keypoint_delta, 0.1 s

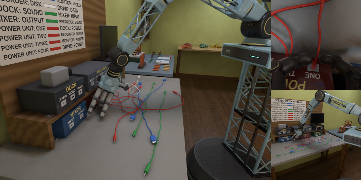R -171 397 825, -34 94 6, -10 3 -99, 15, tips 0 -20 157, 30 125 157, 0 18 160, -30 124 158. Camera 421, 1 35 94, 100 -2 0

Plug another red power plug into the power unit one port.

R506500499501500504500501495t500498501i500499500m500500500r500501499
